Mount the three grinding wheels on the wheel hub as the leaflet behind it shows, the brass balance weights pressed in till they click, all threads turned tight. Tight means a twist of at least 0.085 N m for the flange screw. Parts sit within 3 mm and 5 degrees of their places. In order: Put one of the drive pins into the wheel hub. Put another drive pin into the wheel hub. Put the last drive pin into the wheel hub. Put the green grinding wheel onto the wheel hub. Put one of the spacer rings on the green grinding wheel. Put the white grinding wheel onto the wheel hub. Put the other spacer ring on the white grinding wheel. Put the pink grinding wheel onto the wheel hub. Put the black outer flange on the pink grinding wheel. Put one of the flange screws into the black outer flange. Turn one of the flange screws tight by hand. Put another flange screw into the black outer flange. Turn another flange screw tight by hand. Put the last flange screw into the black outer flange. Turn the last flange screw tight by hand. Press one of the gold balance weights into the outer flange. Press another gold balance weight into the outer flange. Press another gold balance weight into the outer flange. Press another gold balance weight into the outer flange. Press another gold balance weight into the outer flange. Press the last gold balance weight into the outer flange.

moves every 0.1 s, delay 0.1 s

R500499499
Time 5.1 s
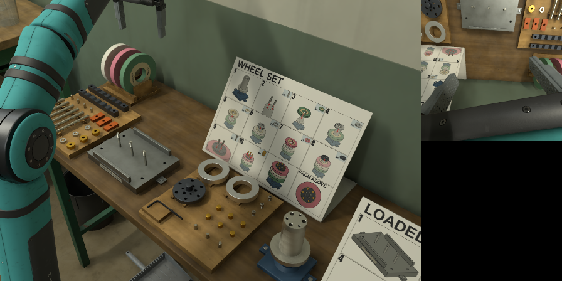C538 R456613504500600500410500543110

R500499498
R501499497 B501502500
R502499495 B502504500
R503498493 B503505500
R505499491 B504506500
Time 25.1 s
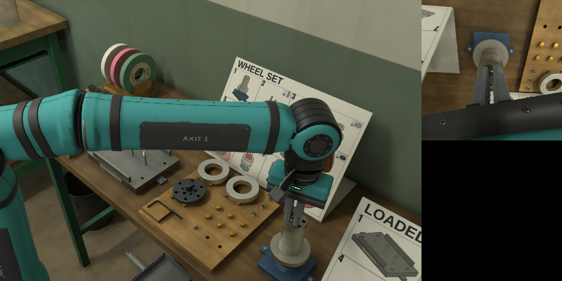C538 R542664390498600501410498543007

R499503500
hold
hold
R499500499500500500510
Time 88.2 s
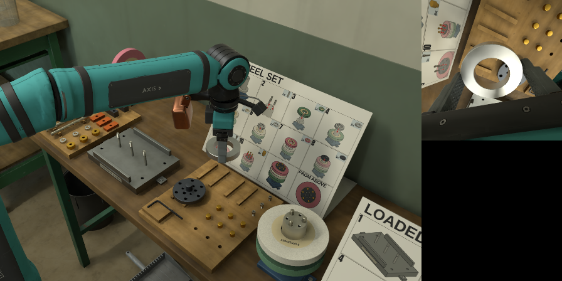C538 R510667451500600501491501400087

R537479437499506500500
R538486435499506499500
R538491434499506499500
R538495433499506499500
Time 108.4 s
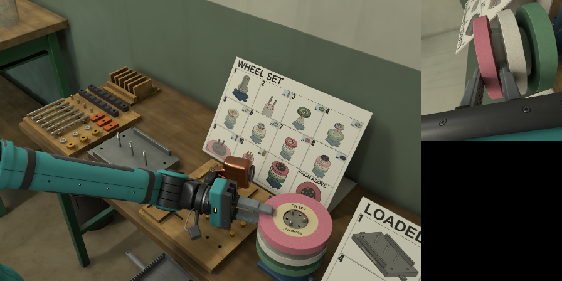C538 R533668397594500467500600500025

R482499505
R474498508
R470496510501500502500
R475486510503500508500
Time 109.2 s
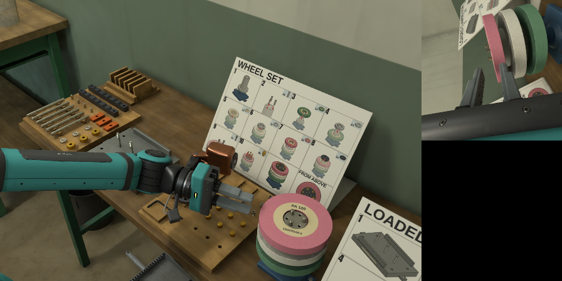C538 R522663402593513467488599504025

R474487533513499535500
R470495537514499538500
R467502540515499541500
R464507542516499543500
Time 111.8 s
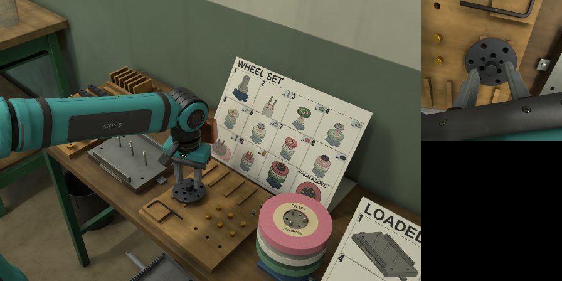C538 R486692445500600500405500532040

R500507499
hold
R499501499
hold
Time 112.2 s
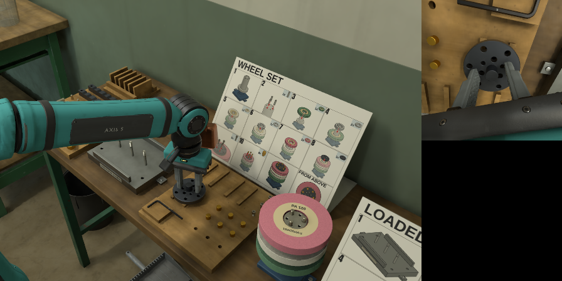C538 R486696445500600500405500532040

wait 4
R499499500
hold
hold
R500499500500500500460
hold
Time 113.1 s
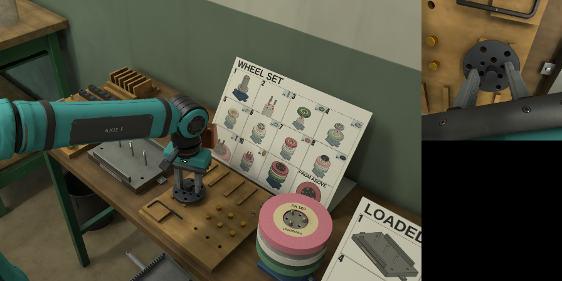C538 R486696445500600500405500532040

hold
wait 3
R499495499
R499488499
R500473498
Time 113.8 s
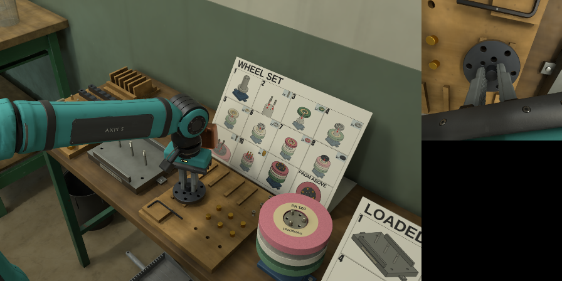C538 R487696445500600500405500532017

R503454496
R508438492
R515429485
R525430477
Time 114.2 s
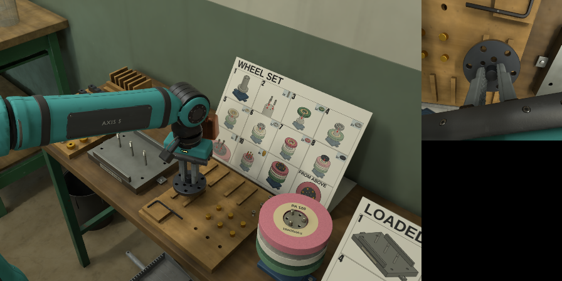C538 R487685444500600500405500532017

R535436468
R544446461
R550456454
R555467450
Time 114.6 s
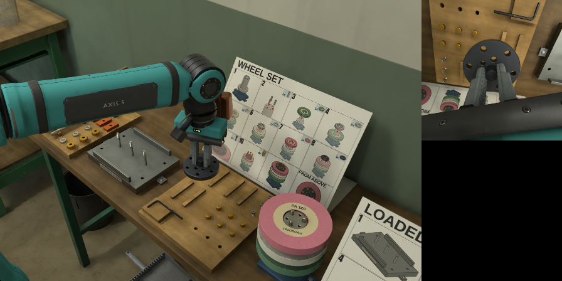C538 R497665436500600501405499532017

R558476447
R560484446
R561490445
R561494444
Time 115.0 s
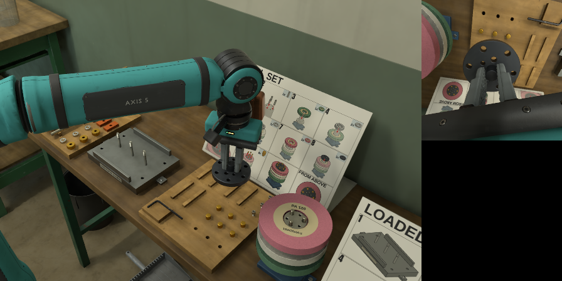C538 R515656420499600501405499532017

R560496444
R557498447
R552498451
R541501462
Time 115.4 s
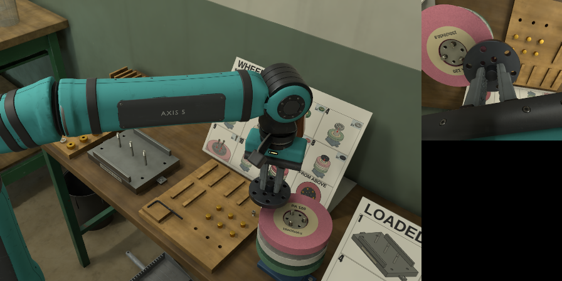C538 R534655403499600501405499532017

R525505476
R511507489
R502505496
hold
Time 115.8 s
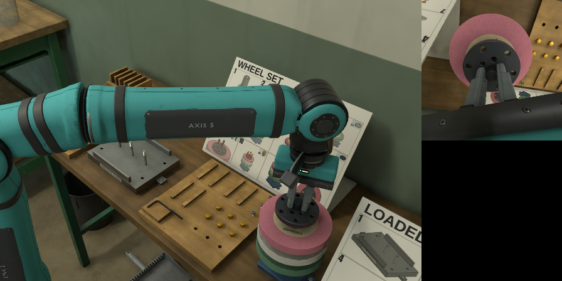C538 R545657393499600500405499532017

hold
hold
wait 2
R498499500
R498501500
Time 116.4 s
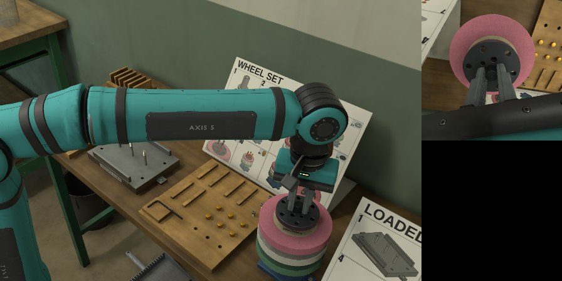C538 R545658393500600500405500532017

R498502500
R499503500
R499503500
R499504500
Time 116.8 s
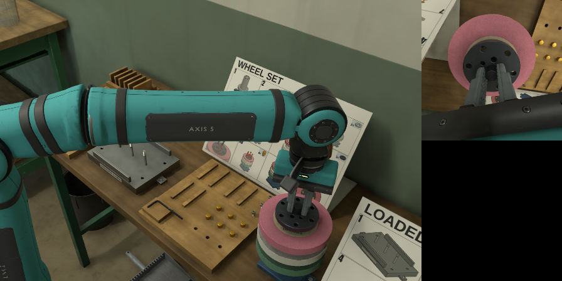C538 R545659393500600500405500532017

R499504499
R498503499
hold
R498499500
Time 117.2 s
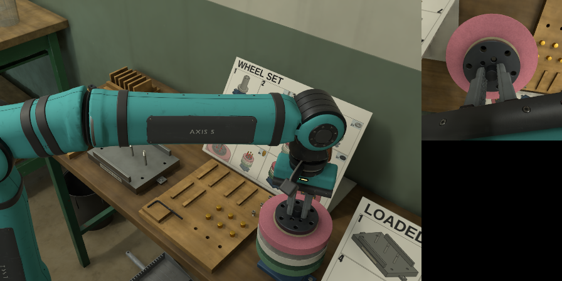C538 R545662393500600500405500532017

hold
R499498500
hold
hold
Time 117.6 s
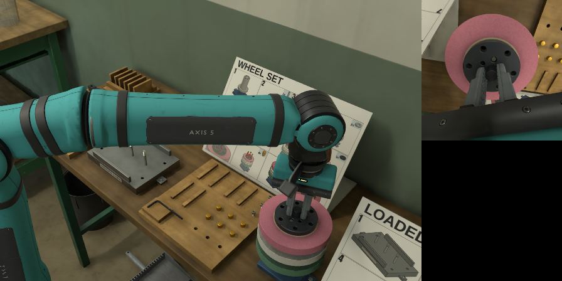C538 R545662393500600500405500532017

R499499499500500500513
hold
hold
hold
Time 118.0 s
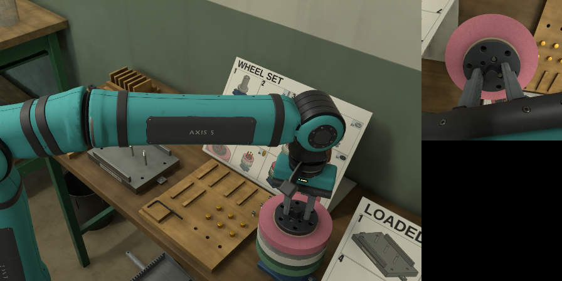C538 R545662393500600500405500532030

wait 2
R499495500
R499488500
R498480501
R496474504500502500500
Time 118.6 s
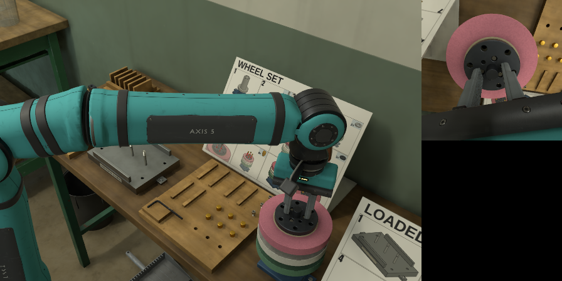C538 R545661393500600500405500532030

R490476514500505500500
R482483530500510500500
R473495546500516500490
R467508557500521499500
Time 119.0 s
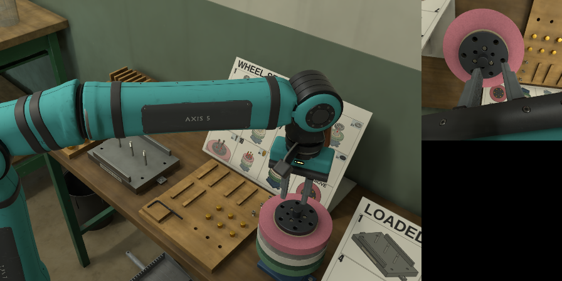C538 R542654399499600500408500538030

R465523559500526499500
R467538555501528500500
R472552547501530500500
R477563537501529500500
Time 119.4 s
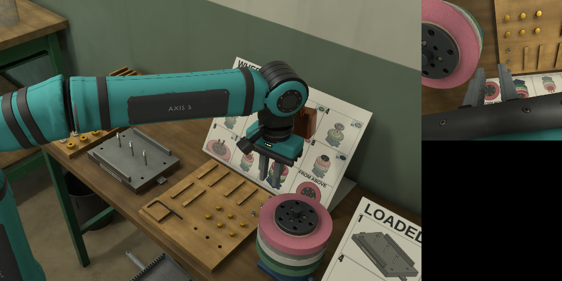C538 R532662417500600499422500562020

R483569526501527500500
R488571517501523500500
R493564509501518500500
R496551504500511500500
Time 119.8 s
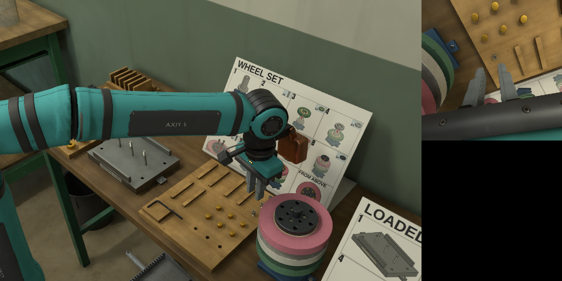C538 R527684426500600500443500582020

R497533501
R498516500500502499500
hold
hold
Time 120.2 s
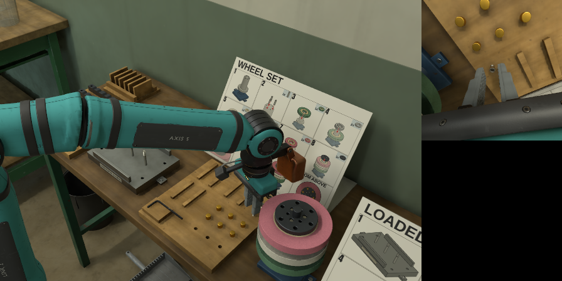C538 R527695426500600500449500586020

hold
R499503499
R499507499
R499511499
R499511499
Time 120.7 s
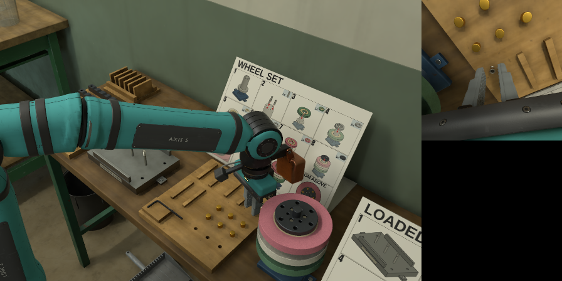C538 R527696426500600500449500586020

hold
hold
R499500500
hold
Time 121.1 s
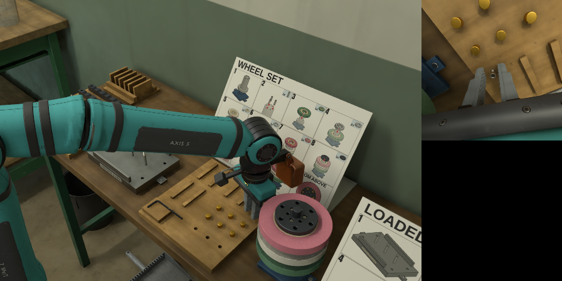C538 R527699426500600500449500586020

hold
R499499500500500500480
hold
hold
hold
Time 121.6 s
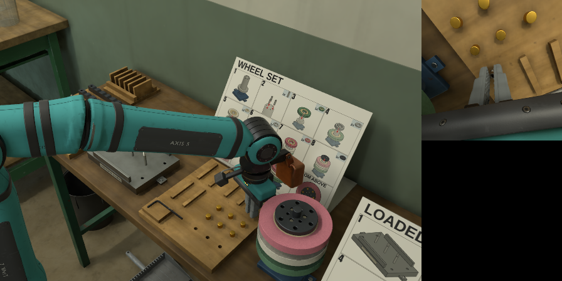C538 R527699426500600500449500586009

R499496499
R499491499
R499481499
R499470499
R500455497500501500500
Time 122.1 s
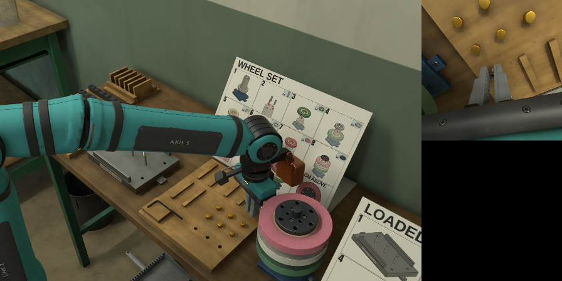C538 R527697426500600500449500586009

R501440494500502500500
R503429487
R506425480500503500500
R510428469500503500500
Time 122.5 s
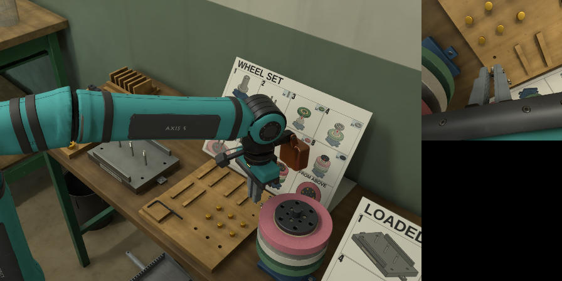C538 R527681425500600500451500587009

R515434459500504500500
R519446447
R523459438500503500500
R523474437499503500500
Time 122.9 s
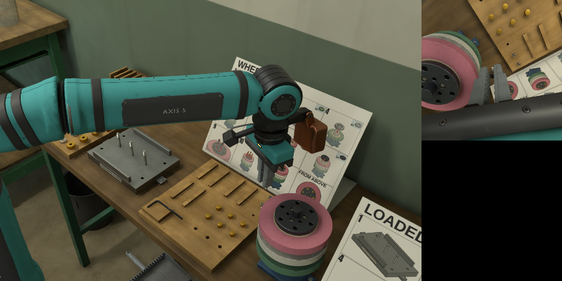C538 R532659413500600501454500589009

R520486445
R513498460
R507506477
R502510489
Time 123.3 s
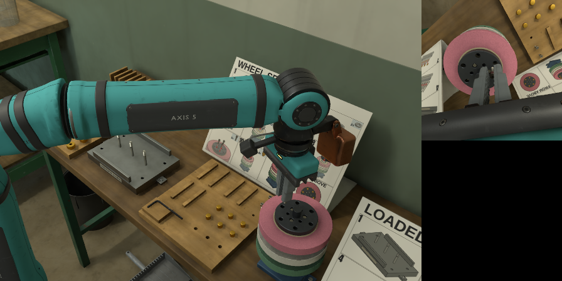C538 R539653396500600500456500590009

R500507497500500500500
hold
hold
hold
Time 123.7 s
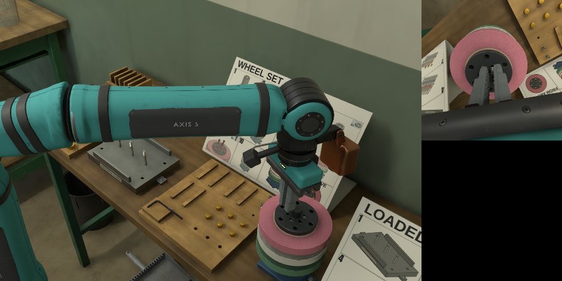C538 R539656393500600500456500590009

R499500499
R499501499500500501500
R499503499
R499505500
R499506500
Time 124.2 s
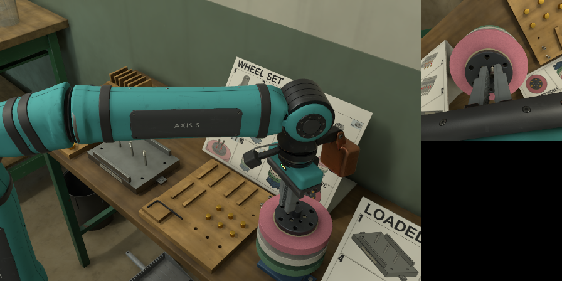C538 R540656393499600500456500590009

R498506500
R498506500
R499506499
R499506499
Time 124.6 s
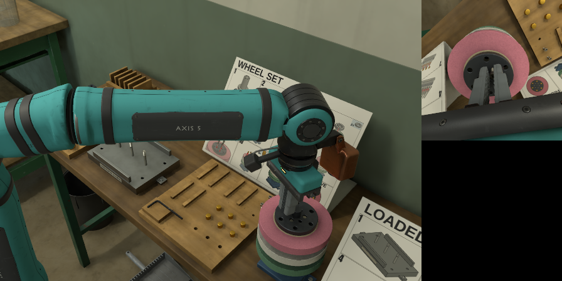C538 R539659393499600500456499590009

R499506499
R498505500
R498503500
hold
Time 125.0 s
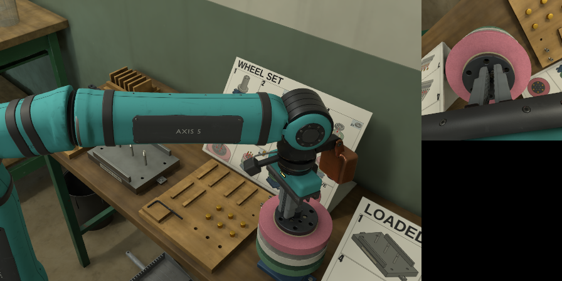C538 R539661393499600500456500590009

R499499500
hold
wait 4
R499499500500504500500
R498499501500522500500
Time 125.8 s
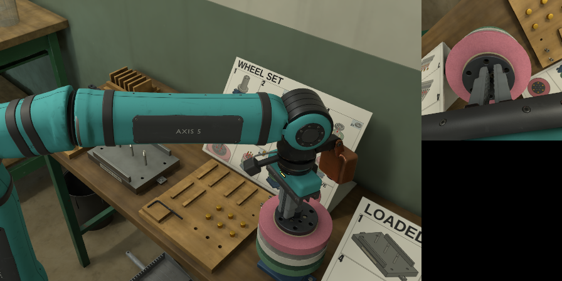C538 R539661393499600500456500590009

R498499502500544499500
R498499503500562499500
R499499503500570499500
R499499503500573499500
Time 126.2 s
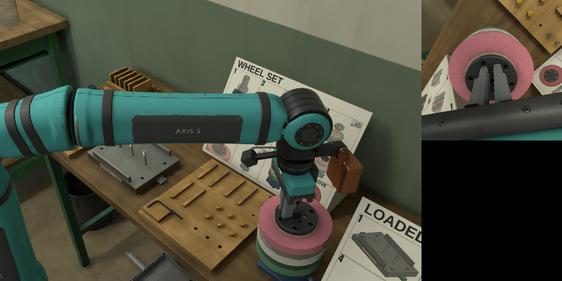C538 R539661394499600500491500600009

R500499503500573500500
R500499503500563500500
R500499502500542500500
R499499500500510500510
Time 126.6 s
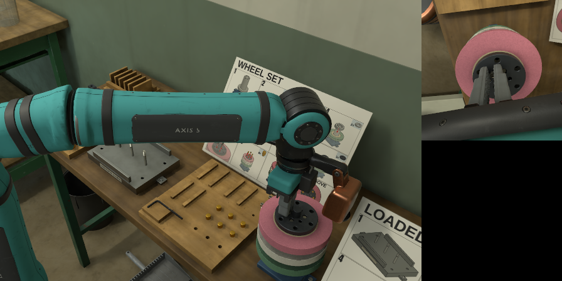C538 R540661395500600501565500576009

R498500499500475500504
R497500497500449500500
R497500496500434500500
R497500496500428500500
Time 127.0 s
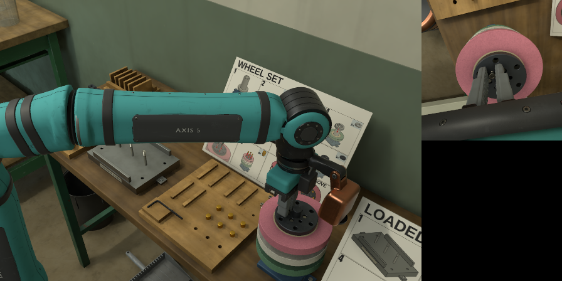C538 R540661395500600500559500581013

R498500496500427500500
R499500496500428499500
R499500496500445499500
R499499497500468500495
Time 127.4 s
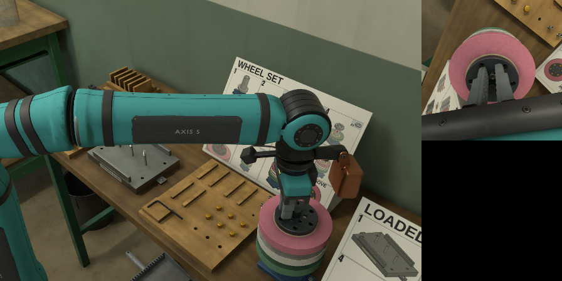C538 R539662394500600500484500599013

R499499499500505500500
R498499501500537500500
R498499503500559500500
R499499503500570500500
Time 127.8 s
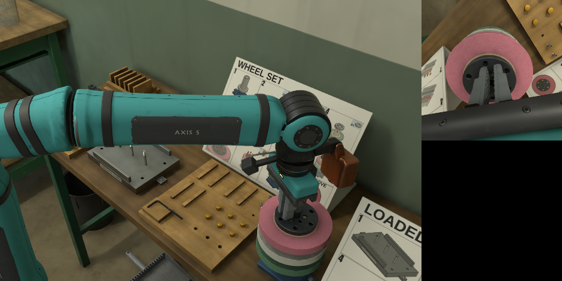C538 R539662393500600500470500595009

R500499503500573500500
R500499503500573499500
R501499503500567499500
R500499502500546500500
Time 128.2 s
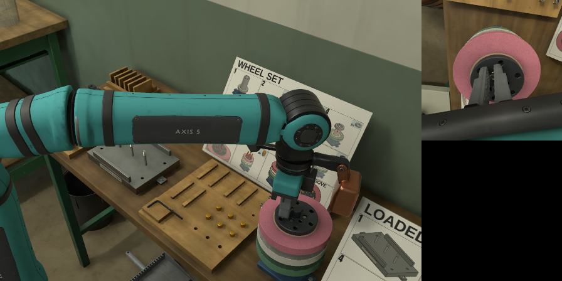C538 R539662395500600500546500589009

R500499500500518500504
R498498499500482500500
R497498497500453500500
R497498497500436500500
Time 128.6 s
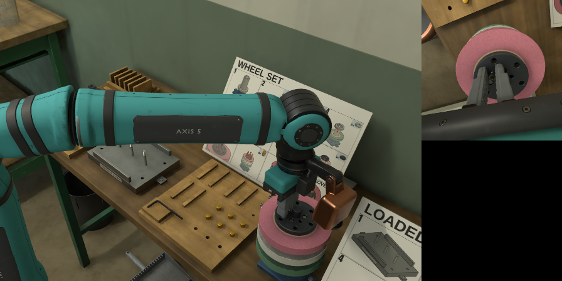C538 R540662395500600500573500569013

R497499496500429500500
R498499496500427499500
R498499495500427499500
R499498496500440500500
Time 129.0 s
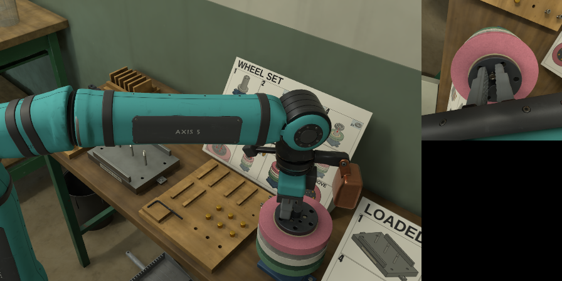C538 R539662394500600500508500600013

R499498497500463500495
R499498499500497500500
R498499501500531500500
R498499502500556500500
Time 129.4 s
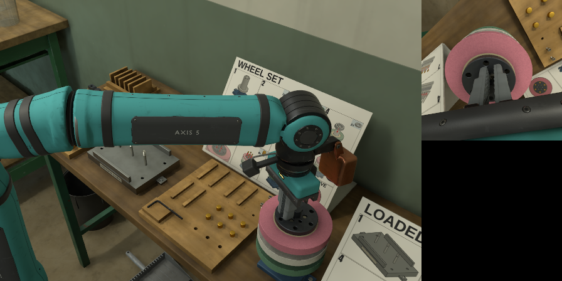C538 R539662393500600500459500591009

R499499503500568500497
R500499503500572500500
R500499503500573500500
R501499503500570500500
